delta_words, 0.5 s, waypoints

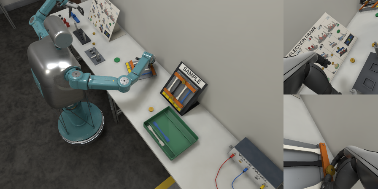R 73 1251 1125, 1 100 -1, 44 1 90, 14, tips 17 26 106, 18 66 108, 7 44 74. L -588 1109 1596, 0 100 0, -96 0 -28, 96, tips 15 12 123, 21 -106 124, 4 -106 125. Base. Camera 1281, 0 83 56, 100 0 0

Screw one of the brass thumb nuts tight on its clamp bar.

R right 0 ccw 7 tipleft 1 close 14t500504498i501494498m500500497 L right 0 B500500500
